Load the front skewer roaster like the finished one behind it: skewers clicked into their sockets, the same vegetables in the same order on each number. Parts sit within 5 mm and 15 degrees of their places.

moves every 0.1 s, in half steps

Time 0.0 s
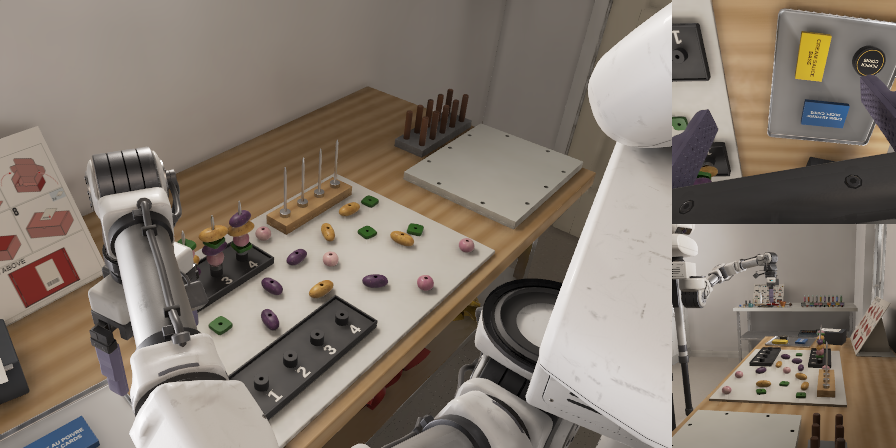C536 R457643379500600501453501412110e500602301

hold
R500494500
R500480500e500482500
R500466500e500464500
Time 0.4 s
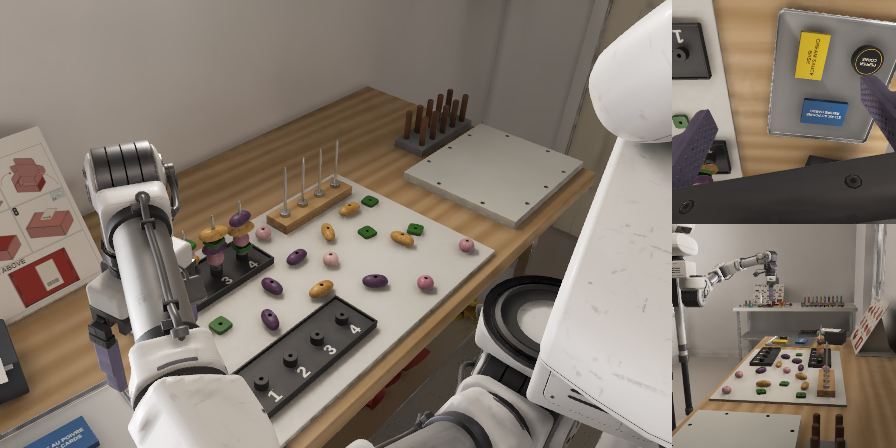C536 R457640379500600501453501412110e500601301

R500460500e500456500
R500468500e500466500
R500482500e500480500
hold
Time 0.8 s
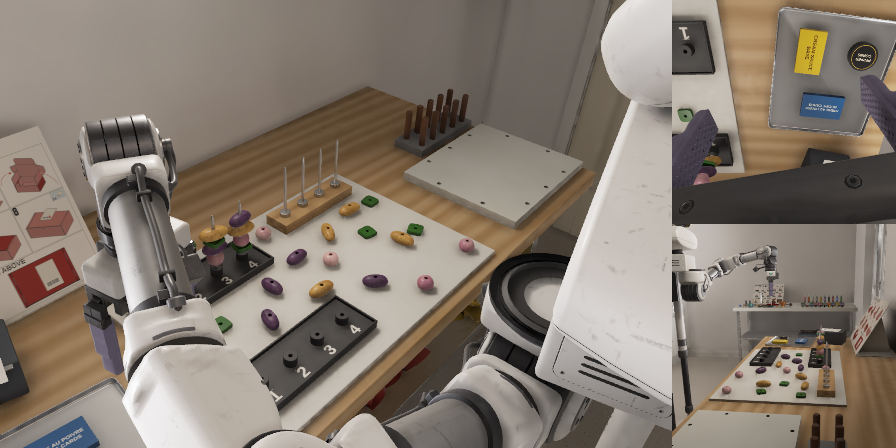C536 R457635379500600501453501412110e500593301

hold
hold
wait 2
B500497500
B499493500
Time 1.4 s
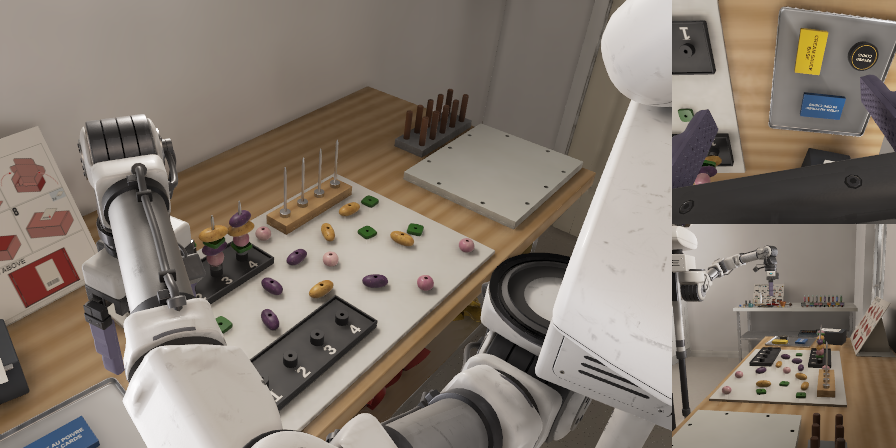C536 R457635380500600501453501412110e500593302

B498489500
B497485500
B497481500
B496478500
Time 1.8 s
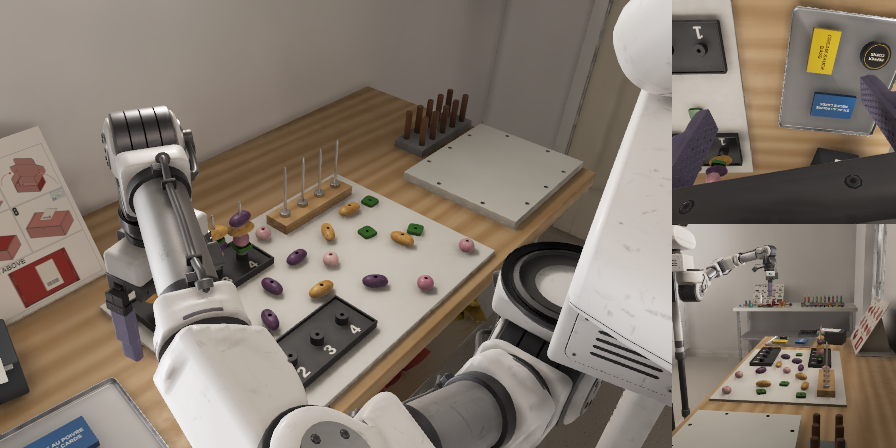C536 R461635384500600501453501412110e504593306

B496475500
B495471500
B495468500
B494465500
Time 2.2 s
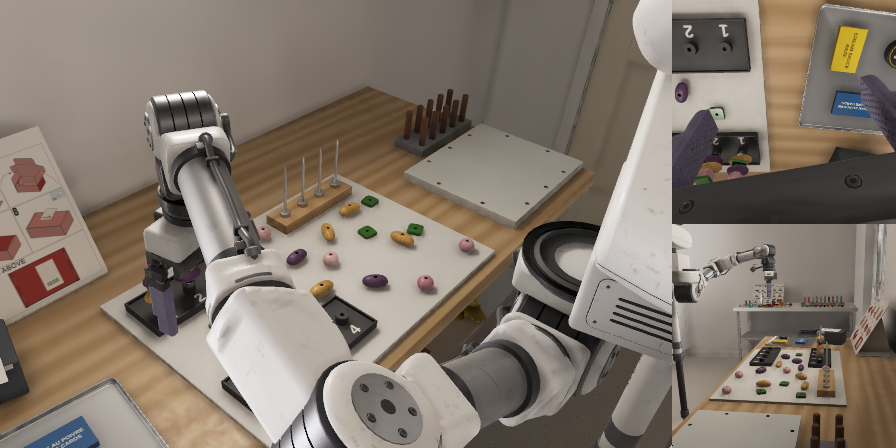C536 R470635395500600501453501412110e511593316

B494463501
B494461501
B494459500
B493457500
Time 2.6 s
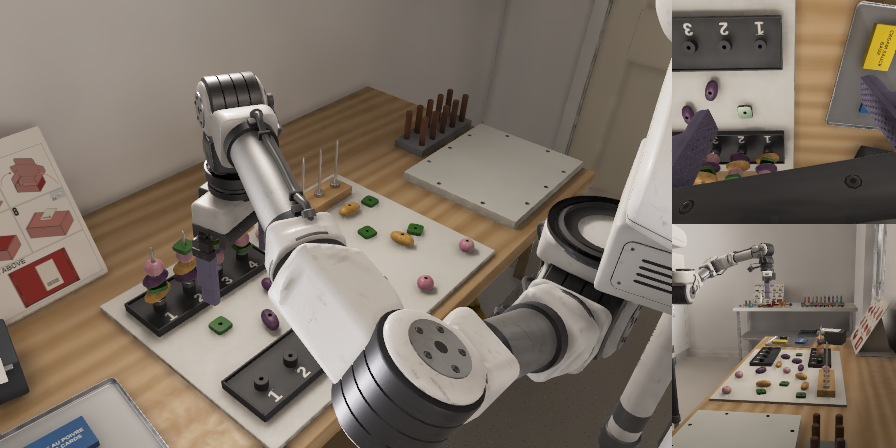C536 R480635409500600501453501412110e521593329

B492456500
B492455500
B493455500
B493455500
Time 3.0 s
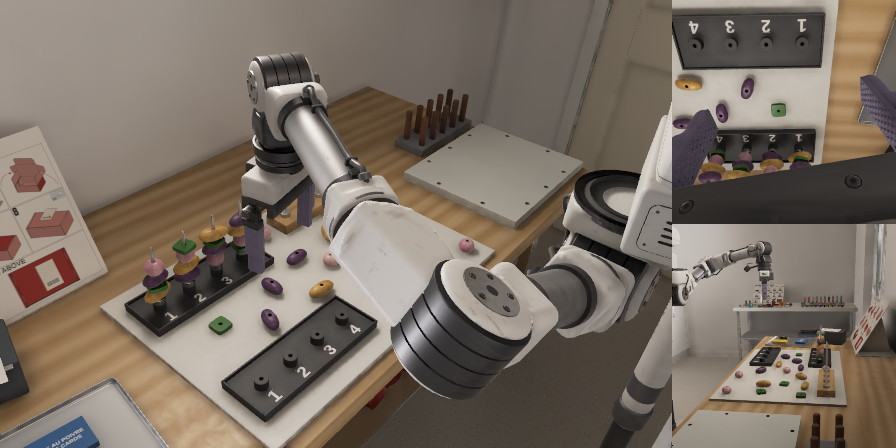C536 R492635424500600501453501412110e533593345

B493455500
B493455500
B493456501
B493458501
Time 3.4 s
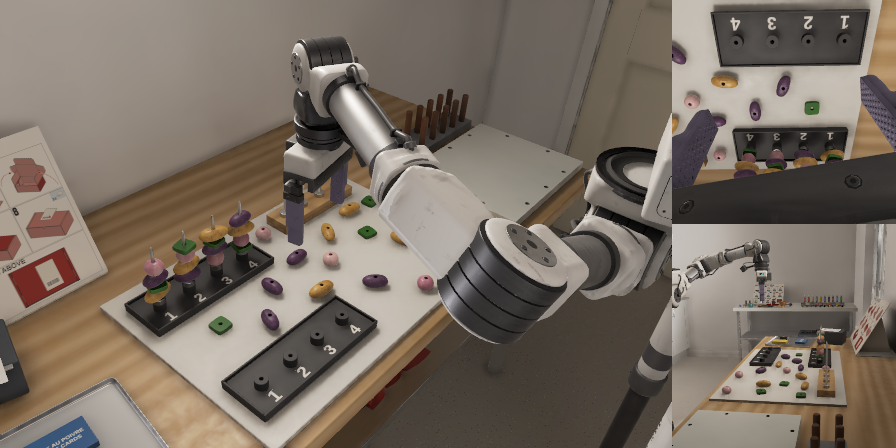C536 R502635438500600501453501412110e545593360

B493460500
B493462500
B494464500
B495466500
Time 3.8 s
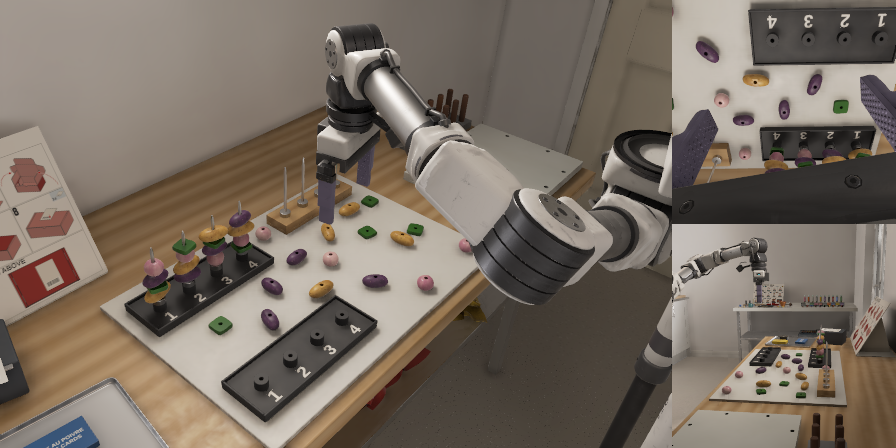C536 R512635451500600501453501412110e555593373

B495469500
B495472500
B496476500
B497479500
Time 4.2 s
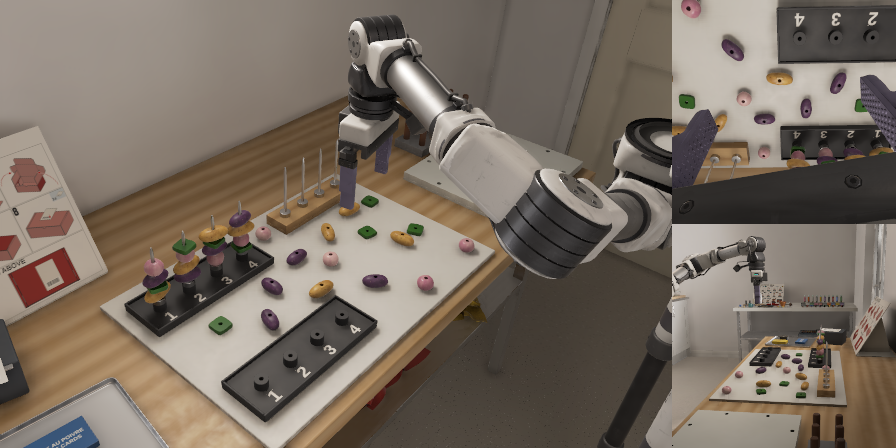C536 R521635462500600501453501412110e563593383

B497483500
B498487500
B498491500
B499494500
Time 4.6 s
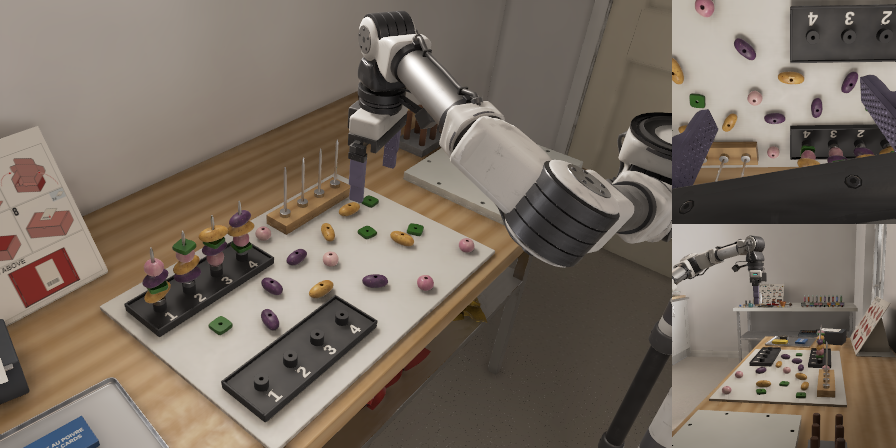C536 R524635466500600501453501412110e566593388

hold
hold
hold
hold
